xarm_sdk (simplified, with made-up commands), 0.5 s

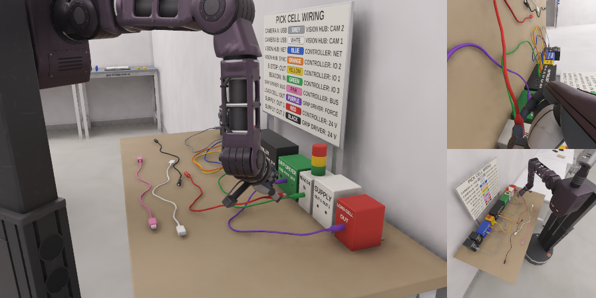R 176 -538 65, 49 -49 -72, 72 70 0, 3, tips 15 26 91, 16 46 92, 6 38 53, -9 36 47, -18 35 42. Base. Camera -541 -796 417, 84 46 -30, 47 -88 -2
arm.set_servo_cartesian([176.3, -537.6, 65.1, 179.8, 43.8, 134.1])
arm.set_gripper_position(34)
arm.move_thumb(15.1, 26.2, 90.6)
arm.move_index(15.5, 46.2, 91.7)
arm.move_middle(5.7, 37.8, 52.8)
arm.move_ring(-8.5, 35.9, 46.8)
arm.move_little(-18.3, 35.4, 42.3)
base.move(0.0, 0.0, 0.0)

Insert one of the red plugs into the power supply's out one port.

arm.set_servo_cartesian([183.3, -573.2, 45.3, 179.9, 43.2, 136.7])
arm.set_gripper_position(0)
arm.move_thumb(15.7, 32.0, 88.0)
arm.move_index(17.1, 40.7, 88.4)
arm.move_middle(5.7, 37.8, 52.9)
arm.move_ring(-8.6, 35.9, 46.7)
arm.move_little(-18.0, 35.4, 42.3)
base.move(0.1, 0.0, 0.0)
